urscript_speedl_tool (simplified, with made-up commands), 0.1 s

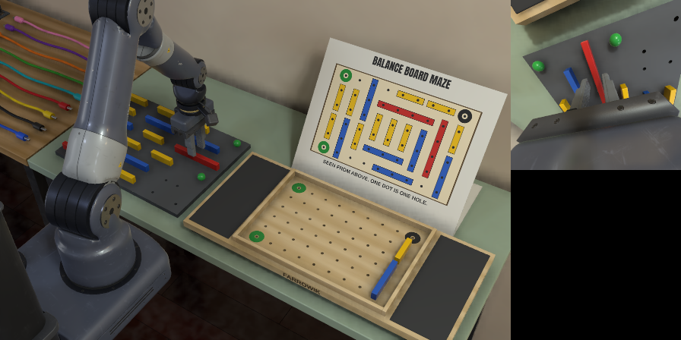R -170 1074 1240, 0 100 -1, -57 -1 -82, 26. Base. Camera 1130, -1 68 73, 100 2 0

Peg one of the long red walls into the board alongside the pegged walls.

speedl(in_tool([-0.005, 0.000, 0.066, 0.00, 0.01, -0.09]), a=5)
rq_move(195)
set_base([0.000, 0.000, 0.00])
